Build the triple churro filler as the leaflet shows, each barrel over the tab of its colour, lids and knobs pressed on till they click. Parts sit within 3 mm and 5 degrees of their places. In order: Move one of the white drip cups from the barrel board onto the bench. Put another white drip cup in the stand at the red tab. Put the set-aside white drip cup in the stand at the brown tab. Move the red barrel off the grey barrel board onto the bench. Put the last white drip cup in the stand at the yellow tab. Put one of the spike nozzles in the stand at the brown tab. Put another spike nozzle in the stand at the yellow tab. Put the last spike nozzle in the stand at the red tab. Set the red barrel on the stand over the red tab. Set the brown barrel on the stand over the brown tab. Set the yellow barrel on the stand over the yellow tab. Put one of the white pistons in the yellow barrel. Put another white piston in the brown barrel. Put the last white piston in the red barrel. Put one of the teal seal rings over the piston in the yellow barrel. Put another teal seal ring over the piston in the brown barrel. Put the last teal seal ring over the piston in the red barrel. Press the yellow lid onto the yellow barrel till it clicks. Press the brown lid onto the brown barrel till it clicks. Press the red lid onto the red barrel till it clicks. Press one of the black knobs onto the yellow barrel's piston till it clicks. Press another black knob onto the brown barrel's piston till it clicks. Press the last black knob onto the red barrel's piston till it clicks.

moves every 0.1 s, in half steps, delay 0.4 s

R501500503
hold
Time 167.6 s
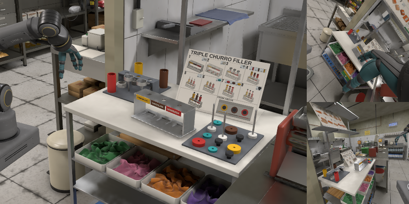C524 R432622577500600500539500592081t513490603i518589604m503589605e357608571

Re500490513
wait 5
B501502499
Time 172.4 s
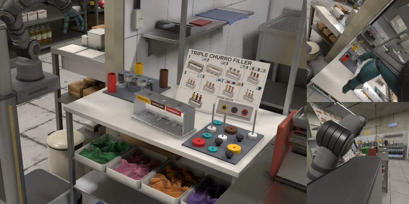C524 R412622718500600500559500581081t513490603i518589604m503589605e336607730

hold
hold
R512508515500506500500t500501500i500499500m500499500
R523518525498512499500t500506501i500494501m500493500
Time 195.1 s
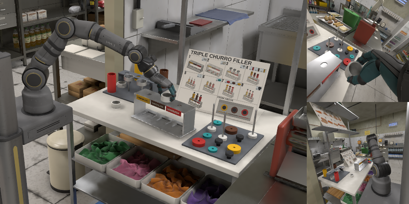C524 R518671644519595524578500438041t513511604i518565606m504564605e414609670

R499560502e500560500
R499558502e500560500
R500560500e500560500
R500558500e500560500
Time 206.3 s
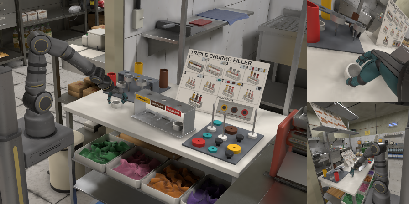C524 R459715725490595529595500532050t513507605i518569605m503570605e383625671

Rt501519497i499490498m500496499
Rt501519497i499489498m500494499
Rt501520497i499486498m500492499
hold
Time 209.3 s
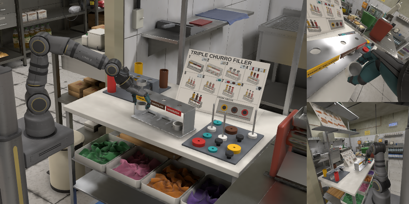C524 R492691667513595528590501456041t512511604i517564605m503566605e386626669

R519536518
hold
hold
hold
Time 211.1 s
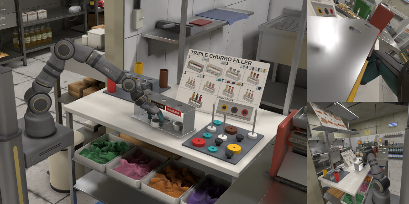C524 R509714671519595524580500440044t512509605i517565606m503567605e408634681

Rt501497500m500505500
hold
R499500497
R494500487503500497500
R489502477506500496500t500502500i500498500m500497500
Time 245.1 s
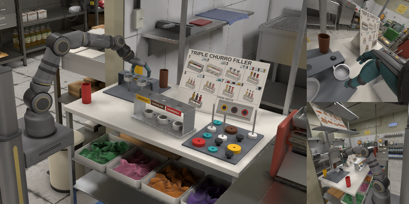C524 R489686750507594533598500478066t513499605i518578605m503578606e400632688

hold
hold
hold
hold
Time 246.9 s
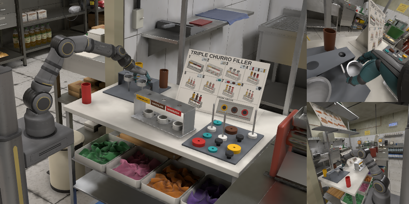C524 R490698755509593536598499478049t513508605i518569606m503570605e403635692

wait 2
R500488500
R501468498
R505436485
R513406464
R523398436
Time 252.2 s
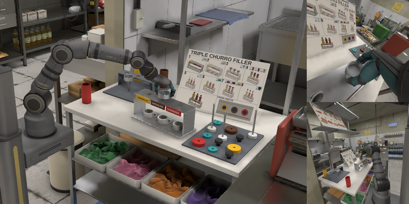C524 R517683680508594533598499478048t513508605i518568606m503569605e409633667

hold
hold
Rt501508500i500495500m500496500
Rt500501500i499500500m500499500
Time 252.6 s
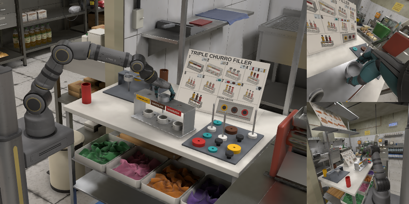C524 R517686680508594533598499478048t513508605i518568606m503569605e409633667

Rt500499500i500501500m500501500
Rt500499500i500502500m500502500
Rt500498500i500502500m500502500
Rt500498500i500503500m500503500
Rt500492500i500509500m500508500
Rt500494500
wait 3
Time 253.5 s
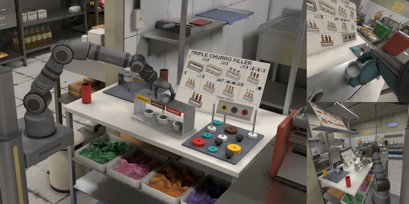C524 R517686680508594533598499478056t513504605i518572606m503573606e409633667

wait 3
R499488502
R499472502
R496454511502500501500
R487440529504502499500
R472446560506504500500t500501500
R454468594509506499500t500506501i499497501m500498500
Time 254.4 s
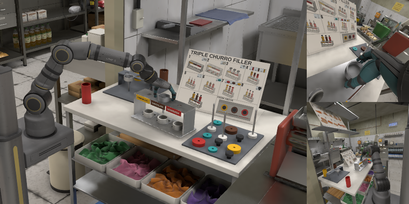C524 R517686680508594533598499478068t513499605i518579606m503579606e409633667

R440494621510508497500t500501500i499501500m500499500
R432510635511508498500t500506501i499497500m500498500
R430516641511508498500t500511500i500493500m500496499
R430518643511508498500t500515500i500490500m500495499
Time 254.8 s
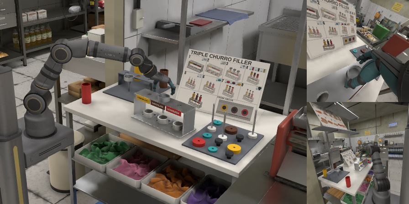C524 R515679684508594534597500477068t513499605i518579606m503579606e407632668

R430520643510508497500t500495499i500503499m500502500
R430520643510508497500t500489499
R429522645512508496500
R429520645512508496500
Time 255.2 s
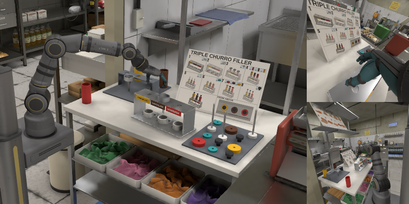C524 R506678702511592539596500473058t513505606i517576606m503577605e398629673

R429520645512508496500
R430520643512508496500
R430520643512508496500
R430520643512508496500
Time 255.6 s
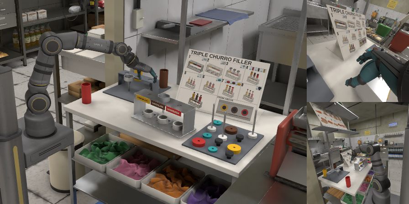C524 R495681724514589543595500469064t513502605i517578605m503578605e393627676

R431520639512508496500
R436522630510506497500
R449524607510506497500e515520546
R465528573
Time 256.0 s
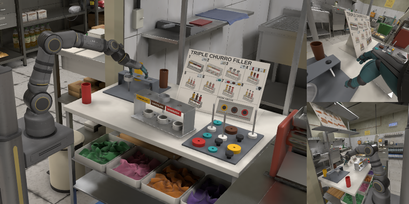C524 R484684745518586547594500465066t513500605i517578605m503578605e392628681

R480526539
R491518518
hold
hold
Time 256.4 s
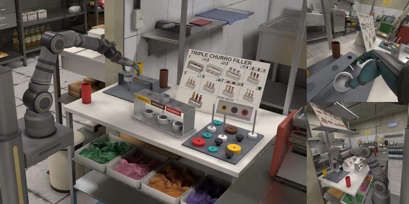C524 R474688765521583551592500462066t513500605i517578605m503578605e393630689

hold
hold
hold
hold
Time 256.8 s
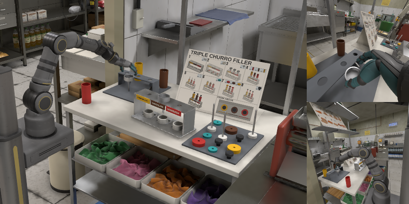C524 R472691770522582552592500461066t513500605i517578605m503578605e394632692

hold
hold
R503500499
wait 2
R503516497
R503532497t500503500i500497500m500497500
R501544496t500508500i500491500m500492500
R501546498t500512500i500487500m500488500
R500534500t500508500i500493500m500492500
Rt500504500i500499500m500499500
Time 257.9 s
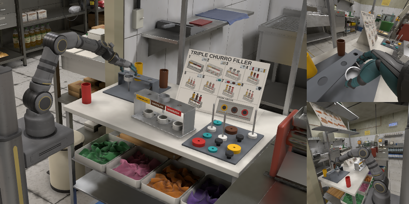C524 R472691771522582552592500461066t513500605i517578605m503578605e395632692

Rt500510500i500495500
Rt500517498i500490499m500498499
Rm500496499
Rt500517498i499487499m500493499
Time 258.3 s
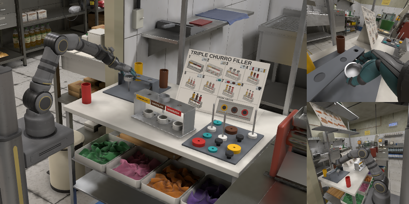C524 R472697770522582552592500461051t513507605i518570605m503570605e395632693

hold
hold
hold
R503484499
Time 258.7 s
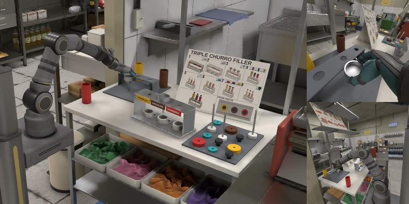C524 R472699770522582552592500461049t513509604i518570605m503570605e395633694

R505466491
R515440465
R524422432
R536418400498500499500
R544424378
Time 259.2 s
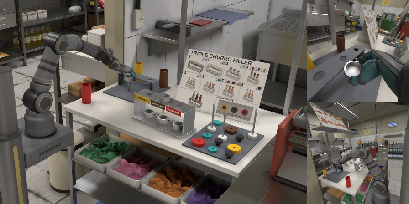C524 R472698770522582552592500461049t513509605i517570605m503570605e395633694

R548430366497500501500
R550434361
R548436360497500501500
R551436359
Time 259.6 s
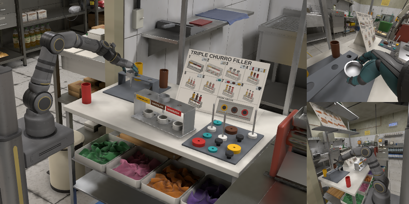C524 R476687761522582552592500461049t513509605i517570605m503570605e393630687

R550436361496500501500
R551436359
R550436361
R550438361497500501500
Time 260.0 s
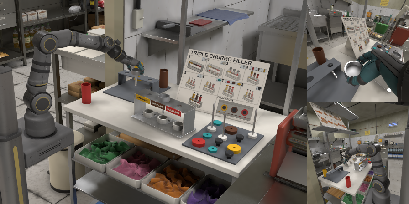C524 R483677740522583551592500461049t513509605i517570605m503570605e387626678

R549442364497500501500
R547452370
R539476391496500501500
R530502415
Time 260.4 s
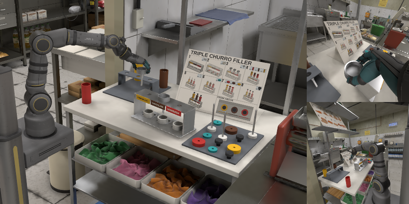C524 R491668719522584550592500460049t513509605i517570605m503570605e384625673

R520522445
R511532468
R505530485
R503522492
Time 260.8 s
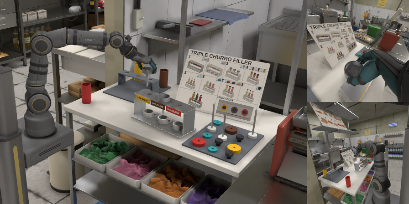C524 R498662700521585549592500460049t513509605i517570605m503570605e385626671

hold
hold
hold
hold
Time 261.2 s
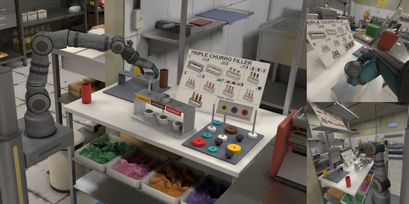C524 R500666694521585548592500460049t513509605i517570605m503570605e387626671

R501500503
hold
hold
hold
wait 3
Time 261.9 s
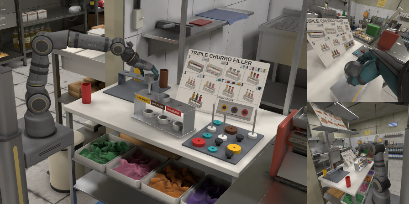C524 R500667694521585548592500460049t513509605i517570605m503570605e387626671

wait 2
R500516500
R498536499
R498564499
R499582497
R501584498
R501574498
R500556500
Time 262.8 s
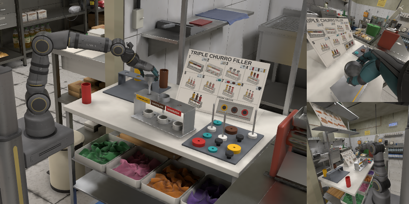C524 R500669694521585548592500460049t513509605i517570605m503570605e387626671

R500542500
hold
hold
hold
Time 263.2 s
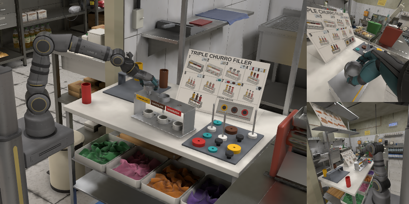C524 R500681694521585548592500460049t513509605i517570605m503570605e389626671

R500502500
hold
hold
Rt500509500i500494500m501498500
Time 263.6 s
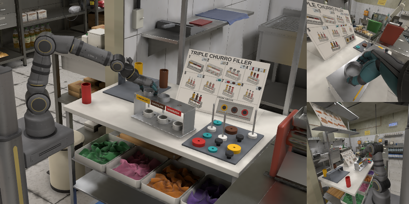C524 R500686694521585548592500460049t513509605i517570605m503569605e390626672

Rt499500500i499500500m499500500
Rt500499500i500501500m500501500
Rt500499500i500501500m500502500
Rt500498500i500502500m500502500
R501500503t500497500i500503500m500503500
Rt500492500i500508500m500510500
Rt500493500m500511500
Ri500504500m500510500
Rt500499500
hold
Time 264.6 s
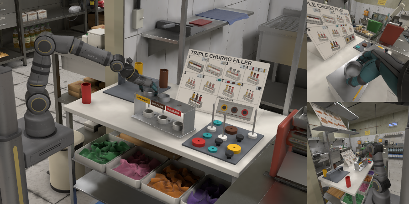C524 R499686694521585548592500460056t513505605i517574605m503572605e390626672

hold
Rm500497500
Rm500496500
R500490500
R500474500
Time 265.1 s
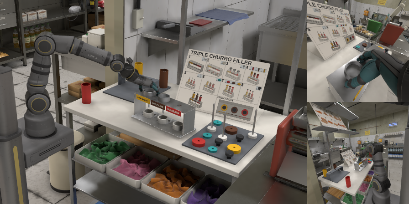C524 R499686694521585548592500460070t513499605i517579606m503584605e390626672

R499454508501502498500
R496436524499508496500
R492446552498514493500
R485480588497518490500
R482518617498520489500
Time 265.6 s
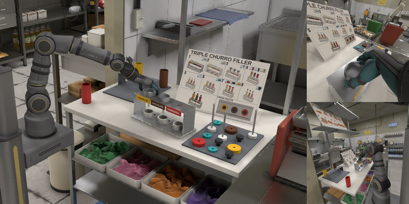C524 R499684694521585548592500460068t513499605i517579606m503580605e389626672

R479546635497520486500
R478560643497520484500t500504500i500495500m500494500
R478566645497520484500t500510500i500490500m500489500
R478570645497522484500t500510500i500489500m500488500
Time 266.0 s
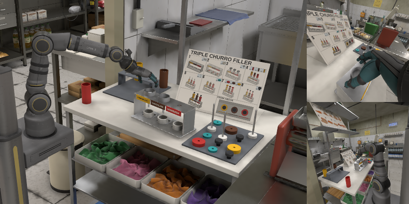C524 R498678702527585546589497454068t513499605i517579606m503580605e387626672

R478570645497522484500t500510500i500489500m500488500
R478570645497522484500t500510500i500489500m500488500
R478572645497520486500t500509500i500489500m500490500
R478570639497520486500t500510500i500494500m500495500e548562604
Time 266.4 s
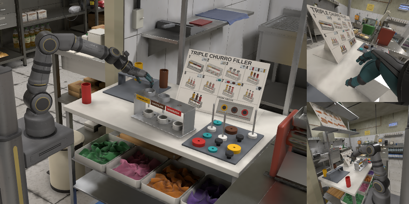C524 R495687722537584540583490445055t513505605i517572606m503572605e389627677

R481568629496518488500t500501500m500499500
R489560607495516490500t500506498i500494498m500496499
R498550578t500501500i500498500m500499500
R505534546498508495500t500507498i500496499m500498499
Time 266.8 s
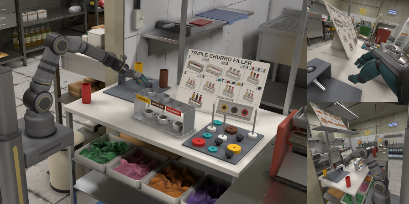C524 R492698744547581534576483437030t513516605i517559606m503559605e396632691

Rt500500501i500502500m500501500
R504508508t500501500i500502500
Rt500499501
hold
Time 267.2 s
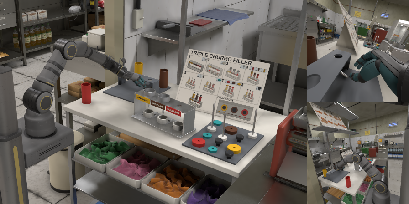C524 R490706760553580528569478431022t513521604i517555605m504556605e402642705

hold
hold
hold
hold
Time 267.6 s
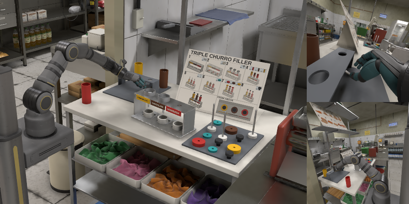C524 R490708761555579527568477430022t513522605i517557605m504557605e404645708

hold
R511512504502498501500
R521522507501498503500
R530534511
R534536512501500503500
R530536511
R523528508502500501500
R514518507
hold
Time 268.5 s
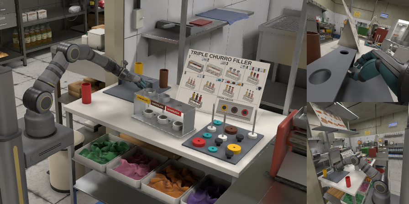C524 R492710762554579528569477431022t513522605i517557605m504557605e405647709

R504504501
Rt500504500i500498501m500498501
Rt500506500i500496501m500496501
Ri500495500m500495500
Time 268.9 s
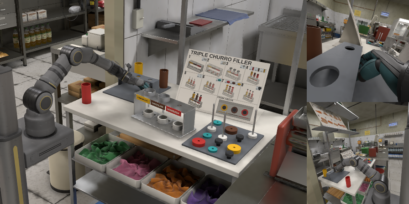C524 R496715764553580528569478431022t513522605i517557605m503557605e408652712

Rt499506500i500493500m500494500
Rt499506500i500493500m500494500
Rt499506500i500493500m500495500
Rt500500499i500492499m500494499
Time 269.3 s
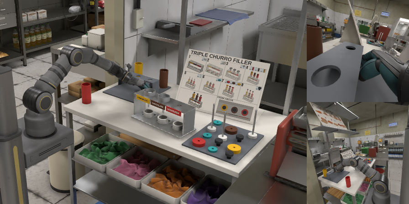C524 R497716764553580529569479431020t513524605i517556606m504556605e408652712

Rt500500499i500498499m500493499
Rm500493499
Rt500503499i500497499m500497499
Rt500508498i500493498m500498498
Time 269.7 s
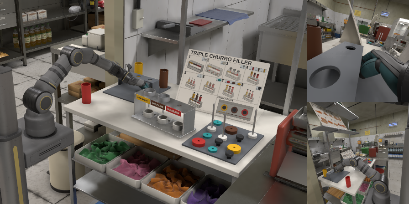C524 R497716764554580528569478431007t513530605i517549606m504550606e408652712

Rt501511497i500491497m500496497
hold
hold
R492502497500496500500
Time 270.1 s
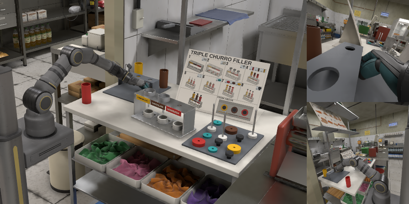C524 R497715764554579528569478431007t513528605i518547606m503548607e408652712

R484502490501494503500
R474502478501492504500
R466502464501492509500
R457500453500490513500
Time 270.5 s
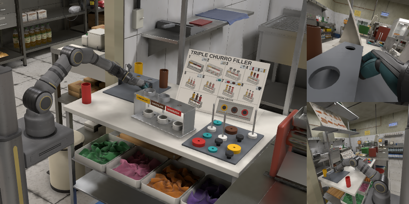C524 R497716764554579528569478431004t513529605i519545606m503547605e408652712

R454500443501490515500
R452500438500490517500
R455500435500488519500
R457500436500482519500
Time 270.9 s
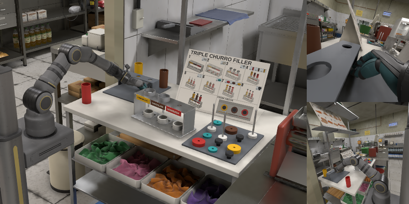C524 R494716762552580530571479433004t513529605i519545606m503547605e406648710

R462500435500476519500
R464500434497470520500
R466500435497466520500
R468500440496466518500
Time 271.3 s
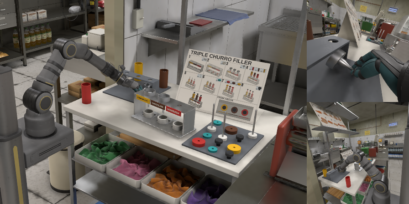C524 R487716753544584533576485437004t513529605i519545606m503547605e402640702

R473500446497468514500m500499500
R478504456498474512500
R483506464499480508500
R487510472500486506500t499504498i499496499m500499499
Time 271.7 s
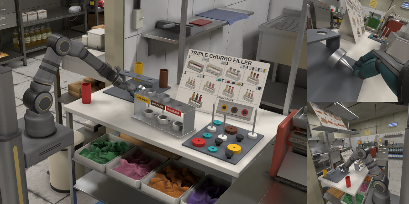C524 R481716744530588538585493448004t514529605i519545606m503546605e398633692

R491510478501490504500
Rt500501500i499498500
R496504492499496502500i499497499
Rt501503499
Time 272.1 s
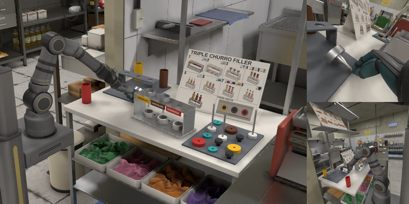C524 R477716736518590540592498462000t513534603i518542605m503545605e394629685

Rt501505498i500496498m500499500
Rt501506498i500496498
hold
hold
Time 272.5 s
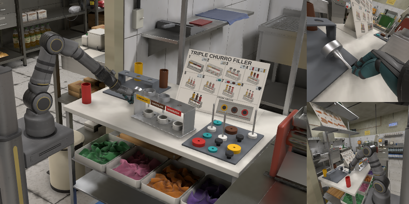C524 R475717734515590541594500466000t512533604i517542605m503545604e393629683

R498486499
R494470500t501504499
R487446506496502501500t501495501i500505501m500508502
R479430516490502503500t500478503i500522503m500521503
R474434537478504507500t500467501i501530501m500530501
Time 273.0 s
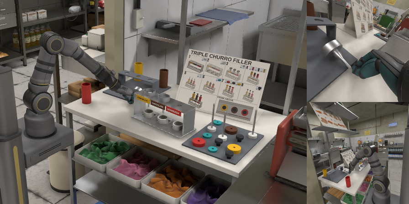C524 R475717733515590541594500466000t512535603i518542605m503544604e393629683

R472448556467506514500t500471500i500529499
R471466570460508517500i500518498m500516499
R470480578457508521500t500493499
R469484580457508521500
